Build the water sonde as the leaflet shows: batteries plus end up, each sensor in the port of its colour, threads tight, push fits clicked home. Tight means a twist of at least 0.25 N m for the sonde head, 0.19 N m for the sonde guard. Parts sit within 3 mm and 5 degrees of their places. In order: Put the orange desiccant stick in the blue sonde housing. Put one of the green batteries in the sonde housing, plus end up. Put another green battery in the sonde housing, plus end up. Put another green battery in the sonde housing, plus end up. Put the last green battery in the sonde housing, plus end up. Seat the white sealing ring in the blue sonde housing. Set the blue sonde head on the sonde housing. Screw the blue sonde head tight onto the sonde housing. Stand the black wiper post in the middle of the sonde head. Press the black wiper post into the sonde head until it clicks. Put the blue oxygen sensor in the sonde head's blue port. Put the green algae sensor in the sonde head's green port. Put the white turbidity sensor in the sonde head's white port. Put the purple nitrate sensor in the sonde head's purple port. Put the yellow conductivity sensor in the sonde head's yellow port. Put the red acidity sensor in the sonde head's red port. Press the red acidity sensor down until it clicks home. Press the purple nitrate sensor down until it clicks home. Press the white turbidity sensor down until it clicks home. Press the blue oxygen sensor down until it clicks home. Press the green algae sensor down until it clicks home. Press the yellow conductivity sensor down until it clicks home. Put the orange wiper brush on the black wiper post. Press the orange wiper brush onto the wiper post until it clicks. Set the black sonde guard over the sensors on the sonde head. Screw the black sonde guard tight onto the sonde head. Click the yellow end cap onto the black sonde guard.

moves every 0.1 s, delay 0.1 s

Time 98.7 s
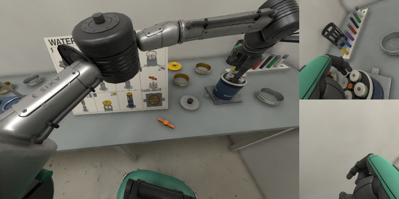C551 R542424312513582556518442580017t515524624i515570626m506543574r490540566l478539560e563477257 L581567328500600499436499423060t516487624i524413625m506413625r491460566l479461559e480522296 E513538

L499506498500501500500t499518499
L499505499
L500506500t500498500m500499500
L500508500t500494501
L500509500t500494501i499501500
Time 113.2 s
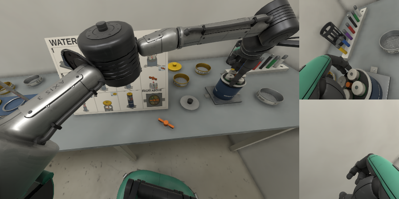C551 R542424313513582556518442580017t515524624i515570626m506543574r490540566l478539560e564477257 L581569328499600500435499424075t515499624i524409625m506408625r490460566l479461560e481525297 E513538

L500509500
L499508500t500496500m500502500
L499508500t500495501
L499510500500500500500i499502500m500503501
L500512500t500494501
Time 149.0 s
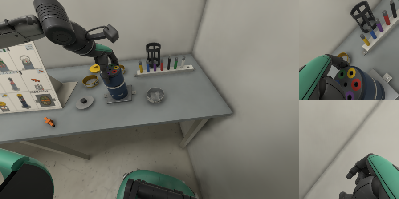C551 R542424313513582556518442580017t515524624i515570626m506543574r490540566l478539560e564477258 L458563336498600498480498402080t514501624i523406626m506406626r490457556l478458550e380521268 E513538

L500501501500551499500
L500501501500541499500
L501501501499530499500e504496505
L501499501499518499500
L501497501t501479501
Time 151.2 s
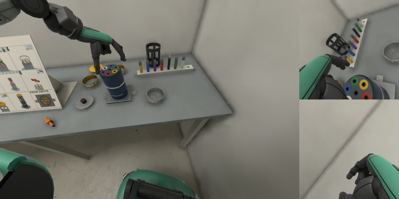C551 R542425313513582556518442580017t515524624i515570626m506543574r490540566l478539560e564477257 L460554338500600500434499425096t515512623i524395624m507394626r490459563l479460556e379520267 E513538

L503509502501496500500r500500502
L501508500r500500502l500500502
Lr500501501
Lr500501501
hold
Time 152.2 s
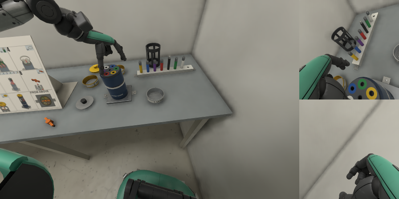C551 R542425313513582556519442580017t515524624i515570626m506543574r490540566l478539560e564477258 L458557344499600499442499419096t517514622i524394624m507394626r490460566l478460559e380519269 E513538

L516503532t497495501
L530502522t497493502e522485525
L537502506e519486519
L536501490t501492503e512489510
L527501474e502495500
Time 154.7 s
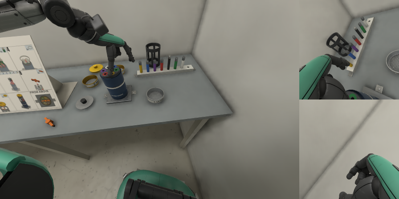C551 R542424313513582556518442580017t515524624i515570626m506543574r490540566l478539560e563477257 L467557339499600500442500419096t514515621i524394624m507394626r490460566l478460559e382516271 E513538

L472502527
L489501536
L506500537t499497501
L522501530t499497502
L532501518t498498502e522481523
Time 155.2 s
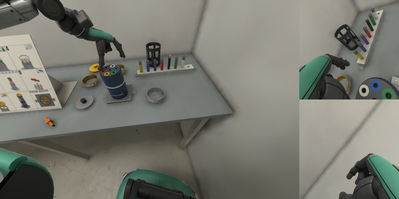C551 R541424313513582556518442580017t515524624i515570626m506543574r490540566l478539560e564477257 L458557351499600499442499419096t516519619i524394624m507394626r490460566l478460559e384516273 E513538

L536501501t499497502
L534500486
L524501471
L511500463
L492501463t505498501
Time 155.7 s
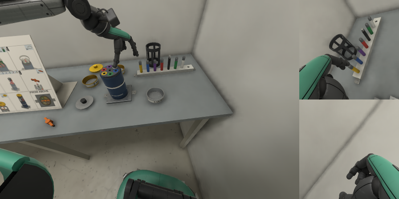C551 R542424313513582556518442580017t515524624i515570626m506543574r490540566l478539560e563477257 L473558350499600499441499419096t510518619i524394624m507394626r490460566l478460559e391510280 E513538

L477501469t506499501
L466502482
L462502497t505500500
L466502514
L474502528e500499499
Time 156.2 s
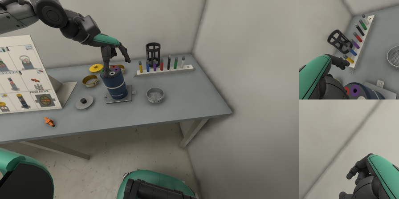C551 R542424313513582556518442580017t515524624i515570626m506543574r490540566l478539560e564477257 L463557339499600500442500419096t516516621i524394624m507394626r490460566l478460559e381519269 E513538

L491501536t499498501
L507501537t498497501
L523501528t497497501
L533500517t497496502
L537500499t498497502
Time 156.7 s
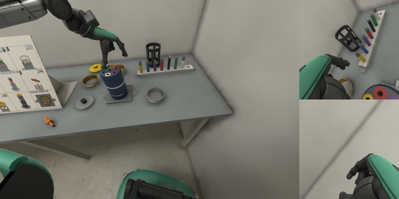C551 R542424313513582556518442580017t515524624i515570626m506543574r490540566l478539560e564477257 L461558354499600499442499419096t516519618i524394624m507394626r490460566l478460559e386514276 E513538

L533501484e509491507
L522500470e498494495
L508500463t503497502
L490501465
L477500474500499499500t504499501
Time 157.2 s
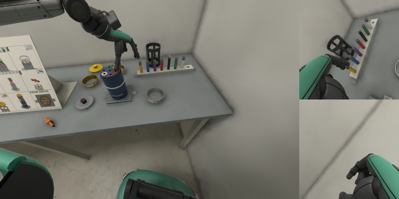C551 R542424313513582556518442580017t515524624i515570626m506543574r490540566l478539560e563477257 L474558346499600500441499419096t512517620i524394624m507394626r490460566l478460559e389510278 E513538

L475496487500493499500
L480491497500486500500t505500500
L483491497500482500500t503500500
L483494491500481500500t500497502
L481499486500480500500t499496502
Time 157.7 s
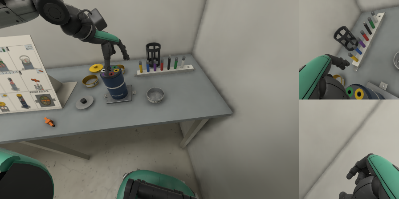C551 R542424313513582556518442580017t515524624i515570626m506543574r490540566l478539560e564477257 L464555339500600500455500411096t516516621i524394624m507394626r490460566l478460559e382515270 E513538

L482503487500481500500
L487510492500486501500
L494517497500492501500
L498519500
L500516500500499500500t499494502i500503501m500502500
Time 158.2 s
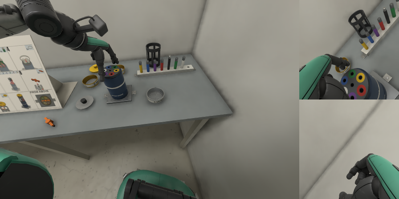C551 R542424313513582556518442580017t515524624i515570626m506543574r490540566l478539560e564477257 L457559335500600500481500402096t516512623i524394624m507394626r490460566l478460559e379520266 E513538

L500508500500499500500t499491502i500505501m500505499
hold
Lt500497501i500505500m500504500
L500500500t500501500i500505500m500506500
Li500503500
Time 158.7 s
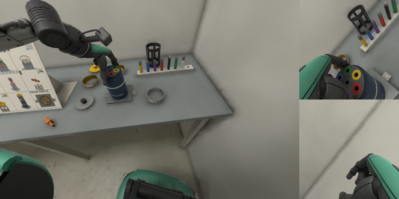C551 R542424313513582556518442580017t515524624i515570626m506543574r490540566l478539560e564477257 L456563335500600500482500402092t515507624i524400625m507399625r490460566l478460559e379521266 E513538

Li500499500m500505500
Lt500498501i500502500m500501500
L500500499500501500500t500491503i500506501m500504501r500500498l501500499
Lt500485503i499509501m500508500r500500497l501500497
Lt501484502i499510501m500509500r500500497
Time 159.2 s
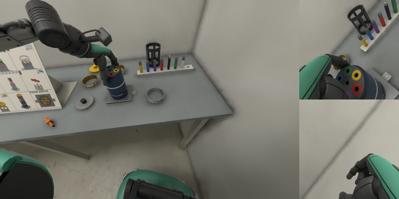C551 R542424313513582556518442580017t515524624i515570626m506543574r490540566l478539560e564477257 L456563335500600500482500402087t515505625i524403625m507403625r490460566l478460559e379521266 E513538

Lt500486502i499510501m500509500r500500497l501500498
Li499510501r500500497l501500498
L500499499500501500500i499511501m500510499r500500497l500500498
L500500499500508500500t500486501r500500497l500500498
L500500499499516500500r500500497l500500498
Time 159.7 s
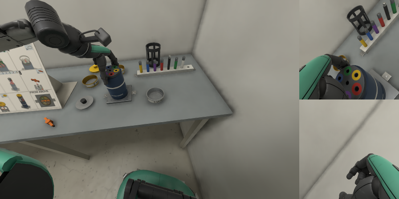C551 R542424313513582556518442580017t515524624i515570626m506543574r490540566l478539560e564477257 L456563335500600500478500403082t515501626i524404625m506405625r490460560l479460554e378522265 E513538

L500499499499520500500
L500499499500521500500m500510500r500499498l500499498
L500499499500521500500
L500499499499522500500
L500499499499522500500r499499499l500499499
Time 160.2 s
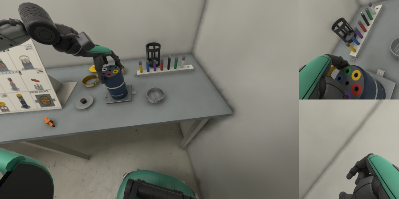C551 R542424313513582556518442580017t515524624i515570626m506543574r490540566l478539560e564477257 L457563335500600500448500414081t515501626i523404625m506405625r491459557l479459552e377525263 E513538

L500499499500522500500
L499499499500521500500
L499499499499521500500r500498499
L500499499499521500500
L500499499500522500500
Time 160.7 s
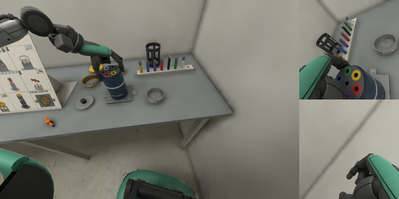C551 R542424313513582556518442580017t515524624i515570626m506543574r490540566l478539560e564477257 L456563335500600500421500439081t514501626i523404625m506405625r490458556l478458551e377525263 E513538

L500499499500522501500
L500499499500520501500
L499499499499513500500
hold
hold
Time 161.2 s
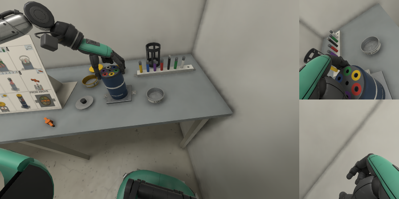C551 R542424313513582556518442580017t515524624i515570626m506543574r490540566l478539560e563477257 L456563335501600500406501465081t514501626i523404625m506405625r490457556l478458551e378524266 E513538

hold
L500499498500500501500t500493501i500505501m500505500
Lt501500500i500501500m500501500
Lt500501500i500499500m500499500
L499499499500497501500t501501500i500498500m500499500
L499499499500481501500t500502500i500498500m500498500
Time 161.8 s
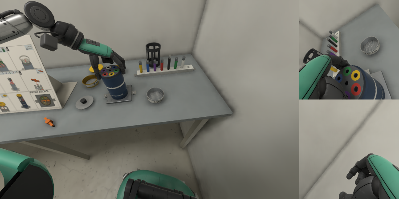C551 R542424313513582556518442580017t515524624i515570626m506543574r490540566l478539560e564477257 L456563335500600500407500464085t514503625i524402625m505403625r490457556l478458551e378524266 E513538

L499500499500463501500t500502500i500498500m500498500
L500499499500453500500t501506499i500492499m501491500r500501504l500501501
L500499500501450500500t501506498m501490500l501502505
L501499500501450500500t501506498i500496499m501494500r500502507l500501504e504491505
L502499500501450500500m500499500l500501503
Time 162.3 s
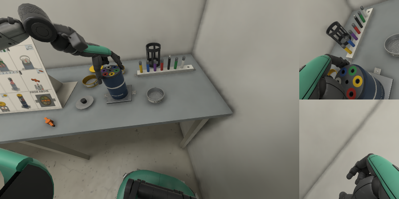C551 R542424313513582556518442580017t515524624i515570626m506543574r490540566l478539560e564477257 L456563335500600500449500414096t515509624i524393624m506393625r490458560l479460554e377526263 E513538

L501498500500450500500m500501500r500500503l500500502e515475522
L501501500500449501500t500501500m500501500r500500502
L500499501500449501500t500501500r500500502l500500502
L501499500500453501500t500492501i500507501m500503500r500501502l501501503e532470533
L500499500500469501500t500491501i500509501m500505500
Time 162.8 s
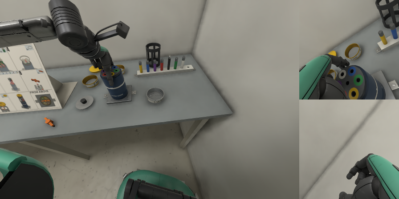C551 R542425313513582556518442580017t515524624i515570626m506543574r490540566l478539560e564477257 L456563335500600500533500406096t515512623i524394624m506393625r490459565l478460558e385515274 E513538

L500500499500486501500t500495501i500508501m500505500
Lt500494500i500506500m500505500
L500500499499501500500i500506500m500505500
L500500500499501500500i500501500m500506500
Lt500501500m500505500
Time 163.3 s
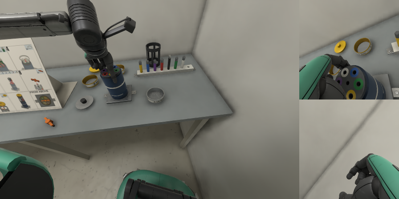C551 R542424313513582556518442580017t515524624i515570626m506543574r490540566l478539560e564477257 L457563335500600500551500414084t515502624i524404625m506402625r490460566l479461559e391509279 E513538

Lm500505500
Lt500494501i500504501m500501500
Lt500486501i500508501m500505500r500500498l500499499
Lt500479500i499511501m500509500r500500497l500500497
Lt501478500i499512501m500510500r500500497l501500497
Li499512501m500510500r500500497l501500497
L500499500500502500500r500500497
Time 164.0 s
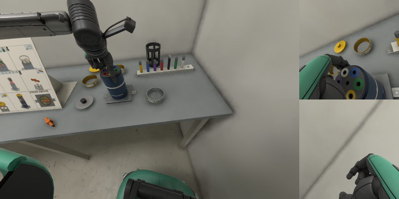C551 R542424313513582556518442580017t515524624i515570626m506543574r490540566l478539560e564477257 L457563335500600500551500414080t515500624i524404625m506405625r490460563l479461557e390509279 E513538

L500499500500509500500r500500497l500500498
L500499500500516500500r500500497l500500498
L499499500500520500500
L499500500500520500500t500479500r500499497l500499498
L500500500500520500500
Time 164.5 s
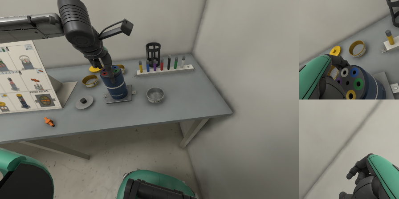C551 R542424313513582556518442580017t515524624i515570626m506543574r490540566l478539560e564477257 L456563335499600500534500406080t516500624i524404625m506405625r490460559l479461554e387513276 E513538

L500500499500521500500
L500499499500521499500r499499499l500499499
L499500500500521499500
L499500500500521500500
L499500499500520500500r500498499l500499499
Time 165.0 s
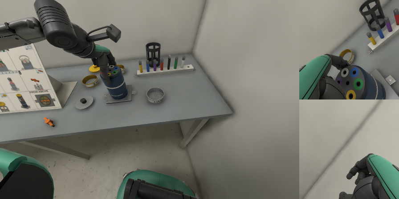C551 R542424313513582556518442580017t515524624i515570626m506543574r490540566l478539560e564477257 L456563335500600500498500400080t515500624i524404625m506405625r490459557l478459552e380519269 E513538

L500500499499520500500
L500500500499521500500
L499500499500521500500
L499500499500521500500
L499500499499520500500
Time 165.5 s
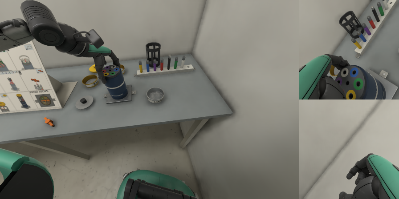C551 R542424313513582556518442580017t515524624i515570626m506543574r490540566l478539560e564477257 L456563335499600500463500407080t515500624i524404625m506405625r490457556l478458551e377524264 E513538

L499500499499520500500
L499500500500521499500
L500500499500521500500
L500499499499521500500
L500499499499521500500e503495503
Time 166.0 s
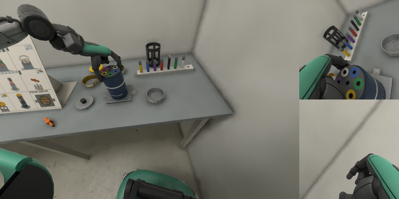C551 R542424313513582556518442580017t515524624i515570626m506543574r490540566l478539560e563477257 L456563335500600501433500426080t515499624i524404625m506405625r490457556l478458551e376526262 E513538

L499500499499521500500
L499499499500521500500
L499500499500521500500
L499499499500519500500
L499499499500512500500
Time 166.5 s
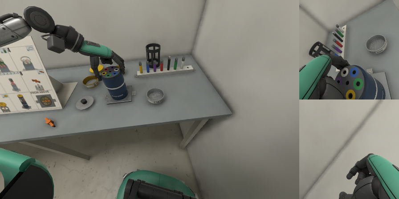C551 R542425313513582556518442580017t515524624i515570626m506543574r490540566l478539560e564478258 L456564336500600500411500455080t514499624i524404625m506404625r490457556l478458551e378525265 E513538

hold
L499499499499501501500
hold
hold
Lt501485501i499510501m500508500
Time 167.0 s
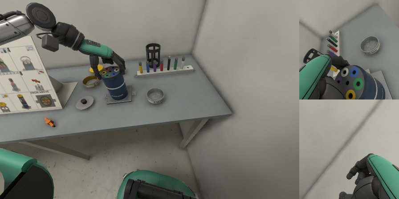C551 R542425313513582556518442580017t515524624i515570626m506543574r490540566l478539560e564478258 L456564336500600500406500465080t515499624i524404625m506404625r490457556l478458551e378524267 E513538

L499499499500499500500t500495500i500503500m500503500
Lt500501500i500499500m500499500
L499499499500497500500t500501500i500499500m500499500
L500500499500481501500t500502500i500499500m500499500
L500500499500463501500t500502500i500498500m500498500
L500500498500453500500t500507500i500495500m500495500r500501501l500501501
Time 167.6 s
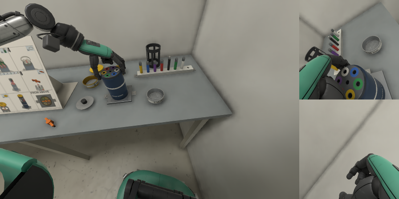C551 R542425313513582556518442580017t515524624i515570626m506543574r490540566l478539560e564478258 L456564336499600500414499450085t514501624i524401625m506402625r490457556l478458551e377526264 E513538

L500499499500450500500t501511499i500493500m500491500r500501502
Re500500499 L501499499500450500500m500494500r500502506l501502505e503490506
L502499500501450501500r500501504l501501504
L501499500501450501500l501501506
L501500500500450500500r500502503e522471529
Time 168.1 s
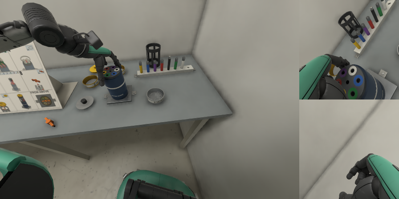C551 R542425313513582556518442580017t515524624i515570626m506543574r490540566l478539560e564477257 L456563335500600500482500402096t515512623i524394624m506394625r490459561l478460555e379520267 E513538

L501499500500450500500r500502503l500501503
L501499500500452501500t500492502i500507502m500503500r500500504l500500502
L501499499500468501500t500490502i500509502m500505500r500499503
L501500499499486501500i500508501m500505500
Lt500495500i500504500m500505500
